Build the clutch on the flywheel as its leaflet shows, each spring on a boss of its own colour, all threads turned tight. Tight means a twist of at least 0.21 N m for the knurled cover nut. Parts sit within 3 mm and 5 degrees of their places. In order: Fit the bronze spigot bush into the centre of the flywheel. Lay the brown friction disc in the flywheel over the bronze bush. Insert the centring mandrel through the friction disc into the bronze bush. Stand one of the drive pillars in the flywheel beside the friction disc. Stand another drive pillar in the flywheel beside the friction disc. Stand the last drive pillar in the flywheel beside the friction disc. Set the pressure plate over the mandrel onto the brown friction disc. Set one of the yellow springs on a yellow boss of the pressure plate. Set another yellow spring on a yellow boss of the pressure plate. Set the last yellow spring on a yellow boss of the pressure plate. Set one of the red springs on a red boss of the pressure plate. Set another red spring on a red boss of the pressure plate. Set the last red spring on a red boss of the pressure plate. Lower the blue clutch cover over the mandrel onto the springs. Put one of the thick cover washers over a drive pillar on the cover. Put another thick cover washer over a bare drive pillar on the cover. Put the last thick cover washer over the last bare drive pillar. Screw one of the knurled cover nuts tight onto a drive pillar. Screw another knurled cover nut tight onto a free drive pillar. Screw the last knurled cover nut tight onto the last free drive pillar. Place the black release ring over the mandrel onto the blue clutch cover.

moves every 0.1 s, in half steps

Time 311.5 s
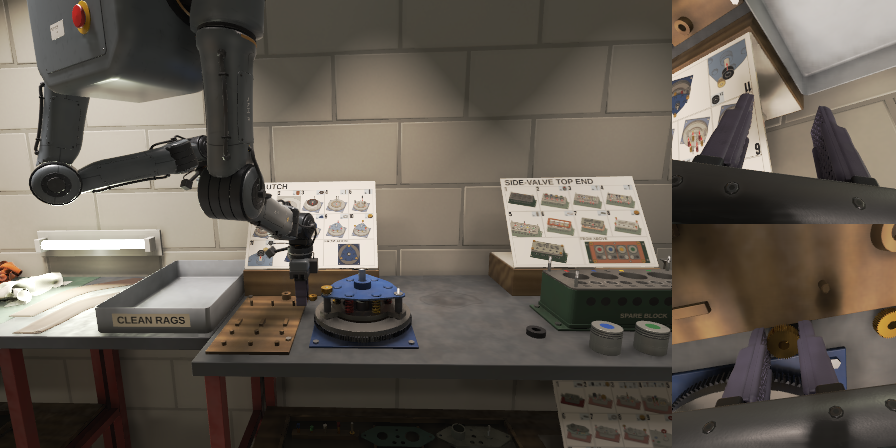C510 R474596494500600500505500600027e454513411 L411542538522595524425500566053e334510469

R537422507500492500500
R560426509500490500500
R574436512500488500500
R582444514500486500500
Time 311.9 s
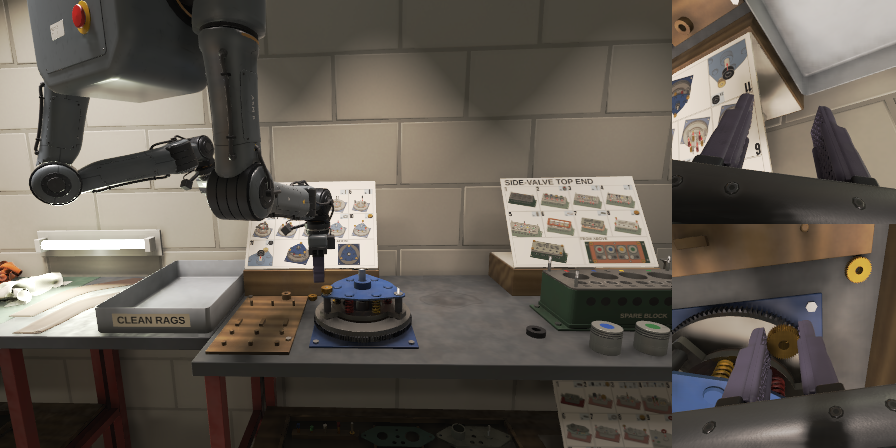C510 R488581496500600501496499600027e458513411 L411542538522595524425500566053e334510469

R586448514500484500500
R586450514500484500500
R584452514500486500500
R579466513500486500500
